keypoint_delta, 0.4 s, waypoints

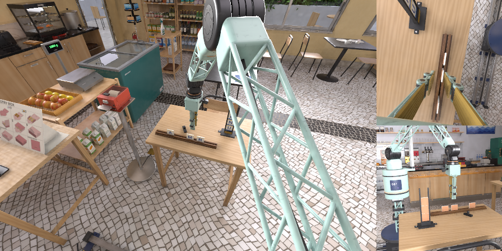R 37 732 796, 1 100 0, -31 1 -95, 32. Base. Camera 880, 0 68 73, 100 0 0

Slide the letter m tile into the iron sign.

R479536491496501494499500502 B500500500
